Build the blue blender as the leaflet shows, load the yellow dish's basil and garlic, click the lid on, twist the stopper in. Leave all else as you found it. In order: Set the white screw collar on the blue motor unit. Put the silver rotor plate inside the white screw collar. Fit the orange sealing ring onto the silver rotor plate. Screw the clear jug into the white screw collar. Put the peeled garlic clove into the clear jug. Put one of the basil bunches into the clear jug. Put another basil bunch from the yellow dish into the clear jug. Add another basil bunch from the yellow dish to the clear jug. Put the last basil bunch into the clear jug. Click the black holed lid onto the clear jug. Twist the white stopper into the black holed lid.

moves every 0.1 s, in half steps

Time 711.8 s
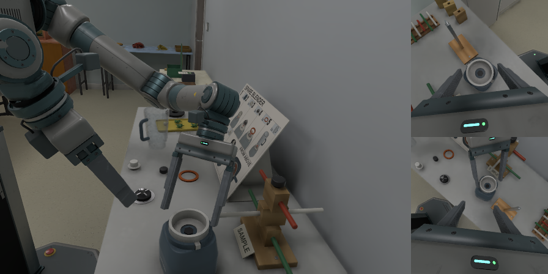C525 R465576351534589531567500425071e395487263 L496601365479584450408500538108e464562468

R517568612497508500460e635546559 L501442594506484499500
R515572624500508500473e643552575 L500462629508478499460e497510608
R508574630500508500500e639562585 L499478654510474500460e487516626
R497574634500506500500e635572594 L497484665510474500460e481514634
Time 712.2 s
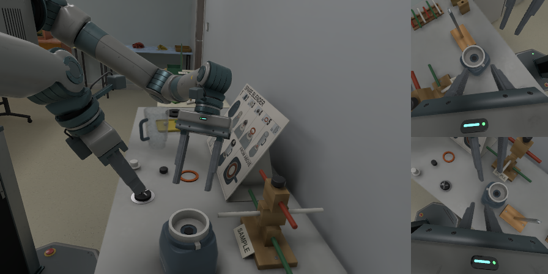C525 R468588370535589528563500423029e417494274 L497595385486586452404499526068e464562484

R485572635500506500500e627582604 L497486668510472500460e476506638
R475568635500508500500e618588612 L499488669512472502462e471500637
R465564634500508500500e607592618 L499488669512472502500e465494634
R455560631500508500500e595592624 L499488669512472502500e461488631
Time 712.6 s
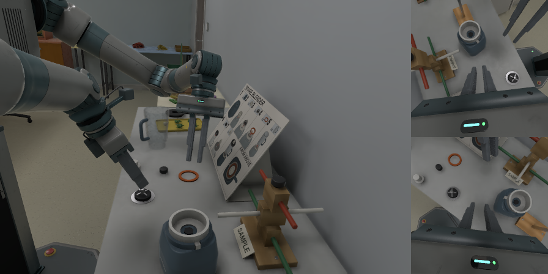C525 R464599391535590526560500420029e437508292 L497593412493589455401498511018e460563507

R447554625500508500500 L499486669511472499500e456482630
R444550619499508502500 L499488669513472500500e450478627
R449552616499508502500 L499488669513472500500e446474623
R461556615499506502500 L499488669512472502500
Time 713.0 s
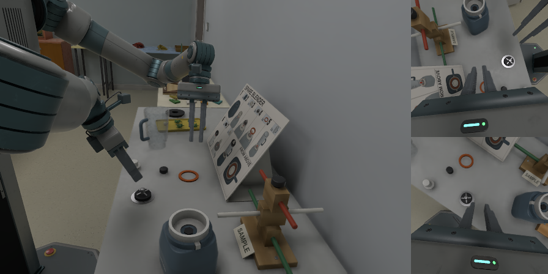C525 R456608411536590524556500417029e450522313 L497592440501592460400498494018e452560529

R473564602500506500500 L499488669510474500500
R480568584500504500500 L499488669511472499500
R487558554e505558563 L498486666511472499500
R491544526 L496486660513472500500
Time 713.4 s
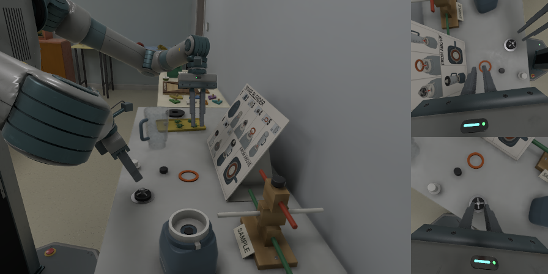C525 R454619424536591523555499416029e454535330 L498590467507594466402499479018e440553548

R496526507 L497486634510478500500
R497516500 L497490601507484501500
L499494558506490499500
L498496527
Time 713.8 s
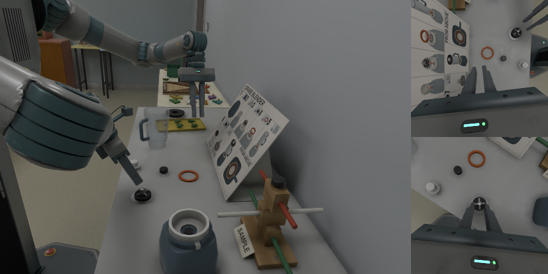C525 R454622425536590523555500416029e453538331 L498589483510595470405500470018e432547560

L498498509
hold
hold
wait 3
L498498493
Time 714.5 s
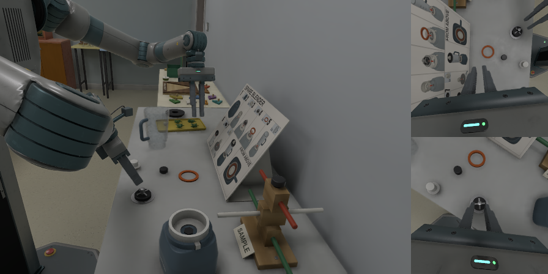C525 R454622425536590523555500416029e453538331 L498589484510595471405500469018e431546560

hold
hold
hold
hold
R506506502
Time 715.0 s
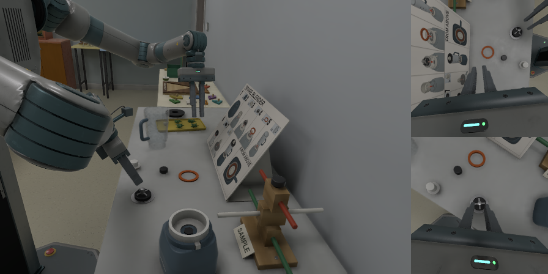C525 R454622425536590523555500416029e453538331 L498589483510595471405500469018e432547560

R513516506500502500500
R520526511
R523534513
R518538510
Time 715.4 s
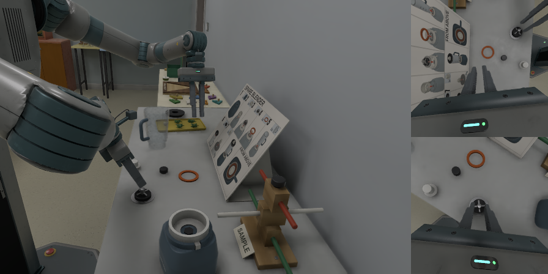C525 R456625426536590523554500416029e453540333 L498589483510595471405500469018e432547560

R511540506e495520509
R504534501
R500524500
hold
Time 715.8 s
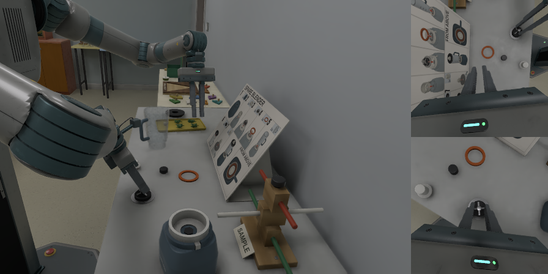C525 R458631427536591523554500416029e452543334 L498589483510595471405500469018e432547560

hold
hold
R498500499500500500480
hold
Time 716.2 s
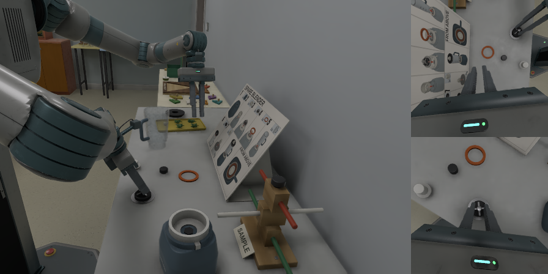C525 R458632427536590523554500416014e452544334 L498589483510595471405500469018e432547560

hold
hold
R497500497500500500494
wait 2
R498482499
R501464496
R511436483500502500500e512452482
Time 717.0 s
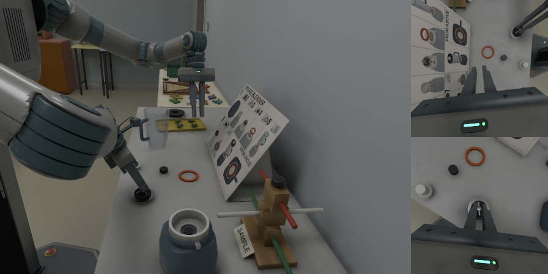C525 R458629427536591523554500416014e452543333 L498589483510595471405500469018e432547560

R521416465500504500500e512432463
R534404443500508500500e508414442
R544398427500512500500e500410428
R551396418500512500500e492406418
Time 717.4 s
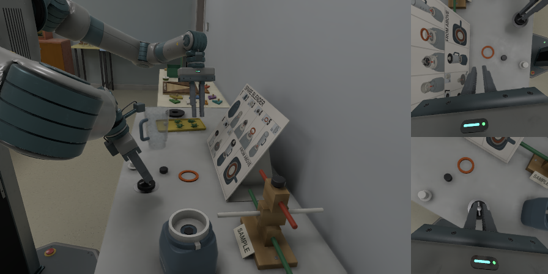C525 R464614418537591521550500413014e453531326 L498589483510595471405500469018e432547560

R554398412500514500500e484404415
R555404411500512500500e477404417
R555410411500514500500e470414416
R559420409500514500500e465422423
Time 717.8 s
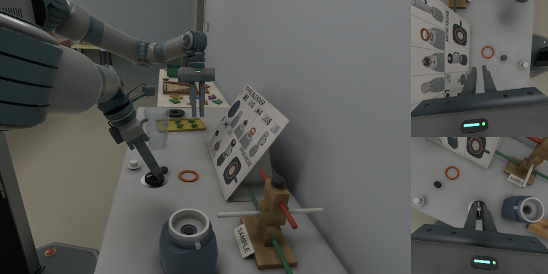C525 R473599404538591518544500410014e450516312 L498589483510595471405500469018e432547560

R560430404500514500500e458434419
R566440394500512500500e450440418
R571452385501512498500e444450420
R576466379500514497500
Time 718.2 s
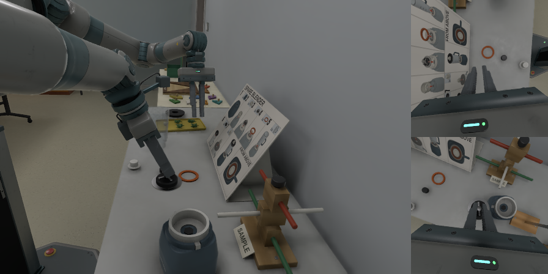C525 R484590387539591516537500407014e443505298 L498589483510595471405500469018e432547560

R576482376500514497500
R571496385498514499500
R563508397498512499500e460498454
R544522427e476508473
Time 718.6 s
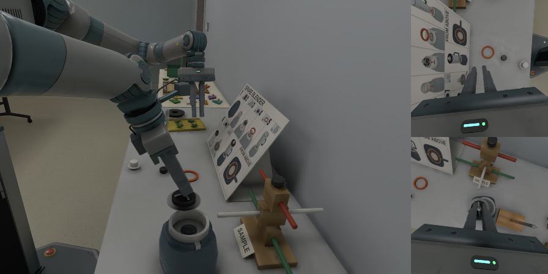C525 R496590369540591513530500405014e434503288 L498589483510595471405500469018e432547560

R527534455e490514487
R509536479e498522499
R502530491
R498518499
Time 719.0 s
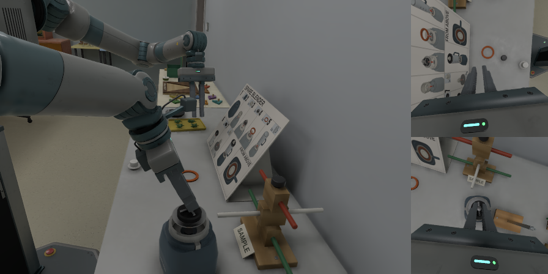C525 R498596365541590512529499404014e433506286 L498589483510595471405500469018e432547560

hold
hold
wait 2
R497500500502500501500
R497506500
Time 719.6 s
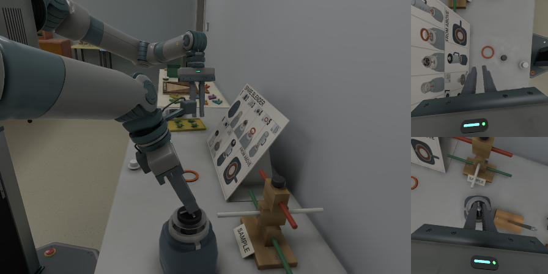C525 R498596365541591512529499404014e433507287 L498589483510595471405500469018e432547560

R496510502
R496512502
R497512500
R497512500
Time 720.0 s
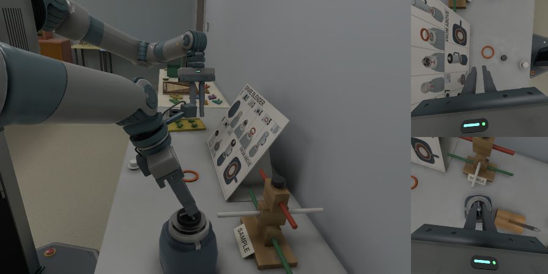C525 R498598366540591512529500404014e433508287 L498589483510595471405500469018e432547560

R497514500
R497514500501500498500
R498514499
R498512499
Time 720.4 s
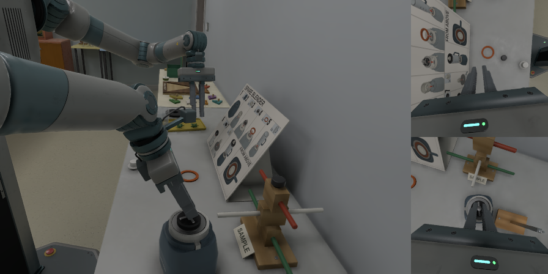C525 R498601366541590513529500404014e433510287 L498589483510595471405500469018e432547560

R498512499
R497512500
R497512500
R497512500
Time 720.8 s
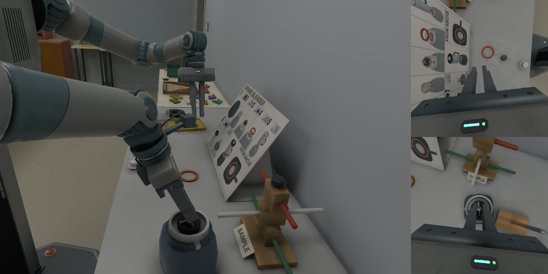C525 R498603366541590513529500404014e433512287 L498589483510595471405500469018e432547560

R498514499
R497514497e505506507
R497514497
R496510499
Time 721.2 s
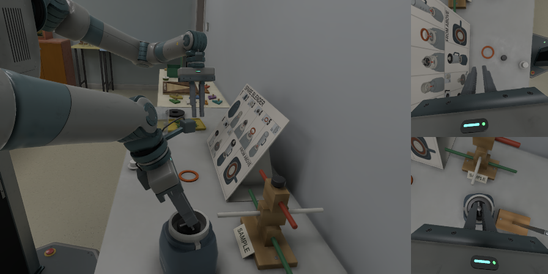C525 R498606366541590513529500404014e433513288 L498589483510595471405500469018e432547560

hold
R498498499
hold
hold
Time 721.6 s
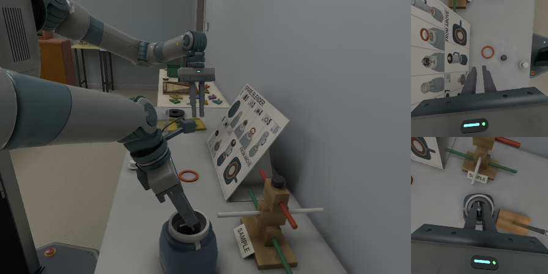C525 R498606366541590513529500404014e433513288 L498589483510595471405500469018e432547560

hold
hold
hold
R496498499500500500519
hold
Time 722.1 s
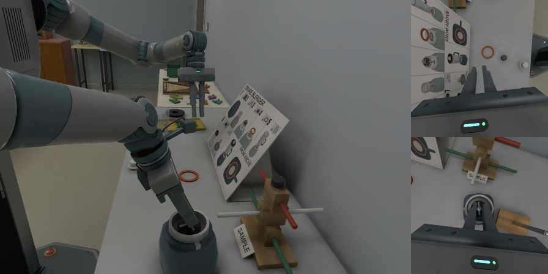C525 R498606366541590513529500404031e433513288 L498589483510595471405500469018e432547560

hold
hold
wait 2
Le504492501
Le506474508
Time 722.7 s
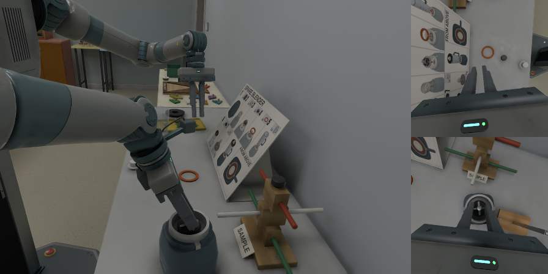C525 R498606366541590513529500404033e433513288 L498589483510595471405500469018e432546560

Le507454516
Le508446519
Le508442519
Le510440516
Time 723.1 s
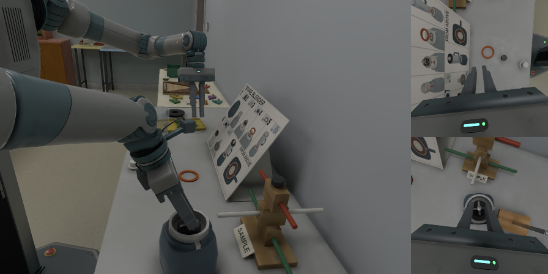C525 R498606366541590513529500404033e433513288 L498589483510595471405501469018e432538563

Le510442513
Le508446512
Le512444507
Le509448508
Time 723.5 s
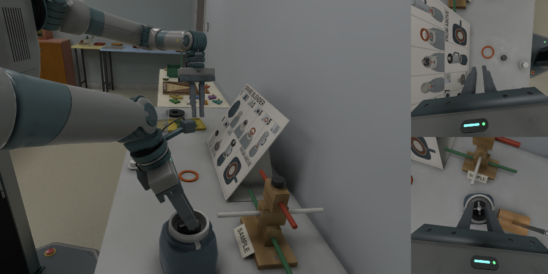C525 R498606366541590513529500404033e433513288 L498589483510595471405501469018e434529566

Le512448504
Le510452503
Le513452500
Le509454502
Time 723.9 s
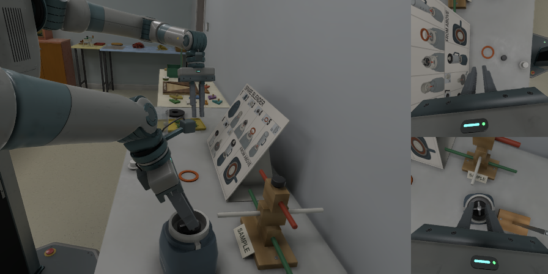C525 R498606366541590513529500404033e433513288 L498589483510595471405500469018e435520567

Le513458497
hold
hold
hold
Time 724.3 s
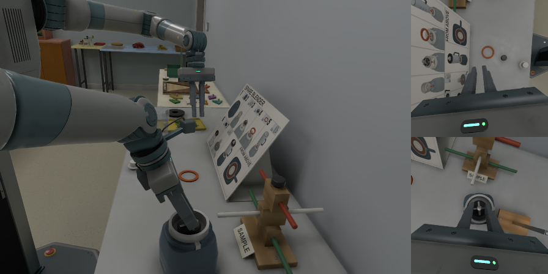C525 R498606366541590513529500404033e433513288 L498589483510595471405500469018e435515567

hold
hold
R498478499 L493516487504498501500
R495456496 L490538474510494503500
R487434484500496500500 L485566455515490507500
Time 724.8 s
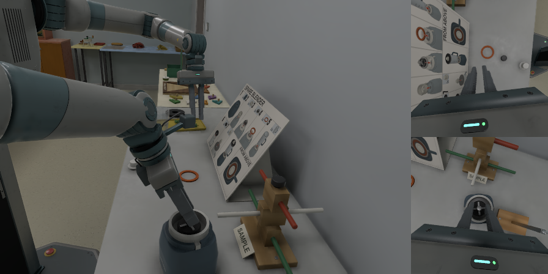C525 R498602366541590513529500404033e433512287 L497593481509596474405500468018e437516566

R476424470501492498500e467448465 L481584444521488509500
R458428447501484498500 L478596435524486509500
R443436428503476497511 L478598433525486510500
R430446412503470497500 L476598434525484510500
